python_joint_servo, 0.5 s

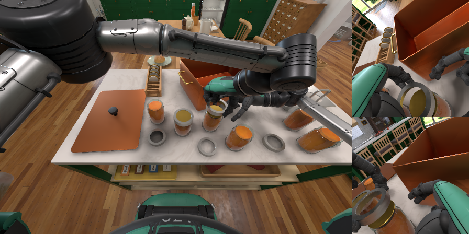R joints 30 63 -27 97 132 -63 -6, 450 -187 76, -45 78 -43, 86 50 0, 84, tips 15 -3 124, 24 96 125, 7 96 126, -10 40 66, -21 39 60. L joints 113 -8 -95 90 74 -105 125, 421 -138 128, 0 0 -100, -87 -50 0, 63, tips 15 -8 124, 24 -87 125, 7 -86 125, -10 -43 56, -22 -41 51. Torso joints 215. Base. Head 0 43. Camera 150 0 416, 61 0 -79, 0 -100 0
right.servo_j([0.526, 1.102, -0.479, 1.696, 2.309, -1.107, -0.111])
right.gripper.move(0.084)
right.move_thumb(0.015, -0.003, 0.124)
right.move_index(0.024, 0.096, 0.125)
right.move_middle(0.007, 0.096, 0.126)
right.move_ring(-0.010, 0.040, 0.066)
right.move_little(-0.021, 0.039, 0.060)
left.servo_j([1.977, -0.140, -1.662, 1.577, 1.293, -1.828, 2.175])
left.gripper.move(0.063)
left.move_thumb(0.015, -0.008, 0.124)
left.move_index(0.024, -0.087, 0.125)
left.move_middle(0.007, -0.086, 0.125)
left.move_ring(-0.010, -0.043, 0.056)
left.move_little(-0.022, -0.041, 0.051)
torso.move(0.215)
base.move(0.000, 0.000, 0.000)
head.move(0.002, 0.752)

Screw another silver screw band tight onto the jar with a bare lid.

right.servo_j([0.482, 1.103, -0.485, 1.759, 2.291, -1.045, -0.105])
right.move_ring(-0.010, 0.040, 0.065)
left.servo_j([1.978, -0.139, -1.662, 1.578, 1.293, -1.829, 2.174])
left.gripper.move(0.048)
left.move_thumb(0.016, -0.025, 0.123)
left.move_index(0.024, -0.078, 0.125)
left.move_middle(0.006, -0.079, 0.124)
left.move_little(-0.021, -0.041, 0.052)
